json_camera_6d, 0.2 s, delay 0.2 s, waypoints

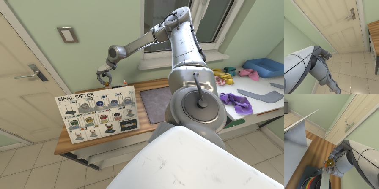R -253 -85 675, -1 70 71, -100 -2 1, 22, tips 15 31 134, 25 69 136, 7 69 135, -11 47 60. L -621 293 67, 0 71 71, 78 44 -44, 104, tips 9 10 133, 25 -112 135, 6 -113 135, -11 -113 131. Base. Head -51 45. Camera 627, 0 -71 -71
{"right": {"position": [-0.253, -0.085, 0.675], "rotation": [-0.016, 0.712, -0.702, -1.000, -0.016, 0.006], "gripper": 0.022, "thumb": [0.015, 0.031, 0.134], "index": [0.025, 0.069, 0.136], "middle": [0.007, 0.069, 0.135], "ring": [-0.011, 0.047, 0.060]}, "left": {"position": [-0.621, 0.293, 0.067], "rotation": [0.623, -0.555, 0.552, 0.782, 0.441, -0.440], "gripper": 0.104, "thumb": [0.009, 0.010, 0.133], "index": [0.025, -0.112, 0.135], "middle": [0.006, -0.113, 0.135], "ring": [-0.011, -0.113, 0.131]}, "base": [0.000, 0.000, 0.000], "head": [-0.898, 0.787]}

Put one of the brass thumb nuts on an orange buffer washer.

{"right": {"position": [-0.253, -0.083, 0.676], "rotation": [-0.013, 0.712, -0.702, -1.000, -0.014, 0.005], "gripper": 0.027, "thumb": [0.015, 0.027, 0.134], "index": [0.025, 0.074, 0.136], "middle": [0.007, 0.073, 0.135], "ring": [-0.011, 0.046, 0.060]}, "left": {"position": [-0.621, 0.293, 0.067], "rotation": [0.623, -0.554, 0.552, 0.782, 0.442, -0.439], "gripper": 0.104, "thumb": [0.009, 0.010, 0.133], "index": [0.025, -0.112, 0.135], "middle": [0.006, -0.113, 0.135], "ring": [-0.011, -0.113, 0.131]}, "base": [0.000, 0.000, 0.001], "head": [-0.895, 0.786]}
